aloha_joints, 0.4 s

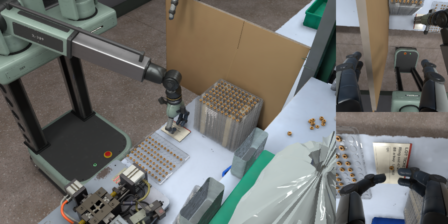R joints -25 76 259 -3 -70 -69, 673 111 26, 11 1 -99, -9 100 0, 22, tips 0 -20 130, 12 19 131, -12 19 131. L joints 18 115 128 0 -115 72, 523 323 425, 0 0 -100, 0 -100 0, 126, tips 0 75 145, 12 -74 147, -12 -74 147. Torso joints 678. Camera 1249 -600 1034, -47 53 -71, 75 66 -1
[0.313, 2.008, 0.128, 0.000, -2.008, 1.258, 1.00, 0.000, 0.075, 0.145, 0.012, -0.074, 0.147, -0.012, -0.074, 0.147, -0.438, 1.319, 0.259, -0.044, -1.215, -1.207, 0.18, 0.000, -0.020, 0.130, 0.012, 0.019, 0.131, -0.012, 0.019, 0.131, 0.678]

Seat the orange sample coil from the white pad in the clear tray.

[0.312, 2.008, 0.128, 0.000, -2.008, 1.258, 1.00, 0.000, 0.075, 0.145, 0.012, -0.074, 0.147, -0.012, -0.074, 0.147, -0.437, 1.310, 0.263, -0.037, -1.216, -1.210, 0.18, 0.000, -0.020, 0.129, 0.012, 0.019, 0.131, -0.012, 0.019, 0.130, 0.678]
